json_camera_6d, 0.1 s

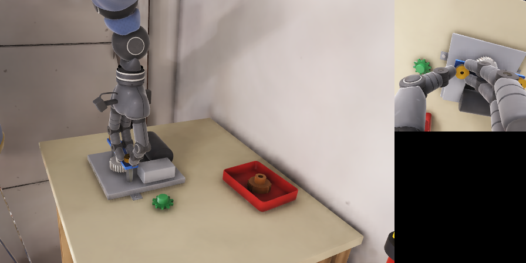R -158 54 859, -9 90 43, -62 -39 68, 14, tips 0 -19 176, 15 17 178, -15 19 177. Camera 1371, 8 -90 -43
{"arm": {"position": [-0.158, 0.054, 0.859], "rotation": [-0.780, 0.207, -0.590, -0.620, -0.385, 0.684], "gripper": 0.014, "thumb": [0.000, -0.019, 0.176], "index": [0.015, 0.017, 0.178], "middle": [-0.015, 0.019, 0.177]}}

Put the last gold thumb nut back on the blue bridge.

{"arm": {"position": [-0.160, 0.054, 0.858], "rotation": [-0.965, 0.033, -0.259, -0.247, -0.440, 0.863], "gripper": 0.000, "thumb": [0.000, -0.007, 0.171], "index": [0.015, 0.009, 0.175], "middle": [-0.015, 0.009, 0.173]}}
